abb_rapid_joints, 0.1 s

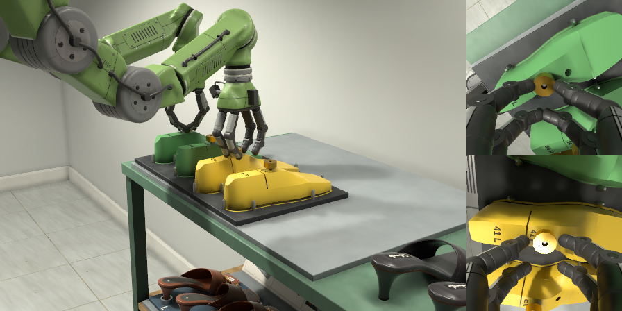R joints -16 25 16 72 114 149 123, 568 -73 104, 0 -7 -100, 98 18 -1, 33, tips 19 -24 147, 18 24 147, -18 24 147, -18 -24 147. L joints -2 10 47 51 129 141 -82, 565 165 106, -4 -6 -100, 87 -50 0, 18, tips 18 17 146, 18 -18 146, -18 -6 142, -18 4 141. Torso joints 802. Base. Camera -124 -1114 474, 52 80 -29, 84 -54 0
T_ROB_R: MoveAbsJ [-16.3,25.2,15.5,72.0,114.4,149.5,123.1], vmax, fine, tool0;
T_ROB_R: g_MoveTo 32.6;
T_ROB_R: Set_thumb [18.5,-24.1,146.6];
T_ROB_R: Set_index [18.4,24.4,146.6];
T_ROB_R: Set_middle [-18.4,24.0,146.6];
T_ROB_R: Set_ring [-18.4,-23.9,146.6];
T_ROB_L: MoveAbsJ [-2.1,10.1,46.7,50.8,128.8,141.3,-81.6], vmax, fine, tool0;
T_ROB_L: g_MoveTo 18.4;
T_ROB_L: Set_thumb [18.4,16.7,145.7];
T_ROB_L: Set_index [18.4,-17.7,145.8];
T_ROB_L: Set_middle [-18.4,-5.9,141.7];
T_ROB_L: Set_ring [-18.4,4.2,141.1];
Set_torso [802.1];
Set_base [0.0,0.0,0.0];

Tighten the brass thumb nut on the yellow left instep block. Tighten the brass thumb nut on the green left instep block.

T_ROB_R: MoveAbsJ [-16.3,25.1,15.5,72.0,114.4,149.4,123.1], vmax, fine, tool0;
T_ROB_R: Set_index [18.4,24.3,146.7];
T_ROB_R: Set_middle [-18.4,23.8,146.1];
T_ROB_R: Set_ring [-18.4,-24.1,146.7];
T_ROB_L: MoveAbsJ [-2.3,9.1,48.8,49.3,128.4,140.9,-90.2], vmax, fine, tool0;
T_ROB_L: g_MoveTo 3.9;
T_ROB_L: Set_thumb [18.1,-7.6,133.7];
T_ROB_L: Set_index [18.4,15.6,127.7];
T_ROB_L: Set_middle [-18.4,14.2,129.5];
T_ROB_L: Set_ring [-18.4,-15.2,129.9];
Set_base [0.1,0.0,0.0];
